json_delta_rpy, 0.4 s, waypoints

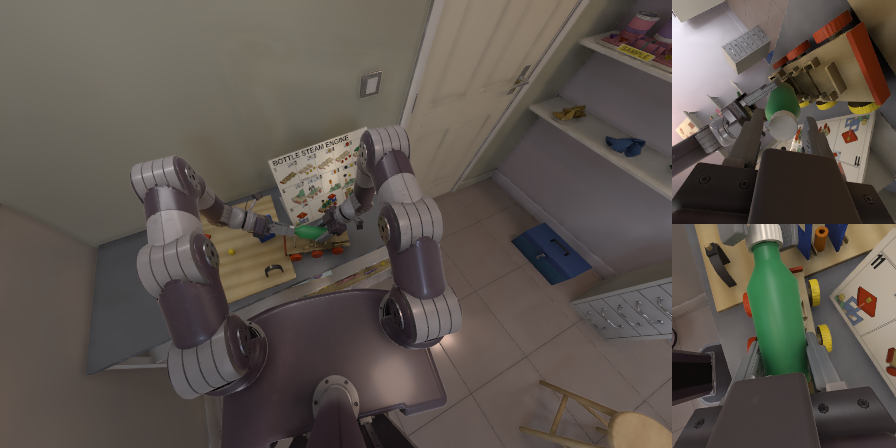R 428 -30 91, 1 66 -75, 100 -2 -1, 49. L 432 75 144, -11 -84 -53, 70 31 -64, 46. Base. Camera 11 -13 838, 51 -10 -85, -19 -98 0

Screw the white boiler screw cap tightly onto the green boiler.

{"right": {"position": {"x": -0.2, "y": 0.1, "z": 0.2}, "rotation": {"roll": -0.1, "pitch": 0.0, "yaw": 0.1}, "grip": 0.46}, "left": {"position": {"x": 0.0, "y": 0.0, "z": 0.3}, "rotation": {"roll": 13.2, "pitch": 40.9, "yaw": 30.1}}, "base": {"forward": 0.0, "left": -0.1, "turn_left": 0.0}}
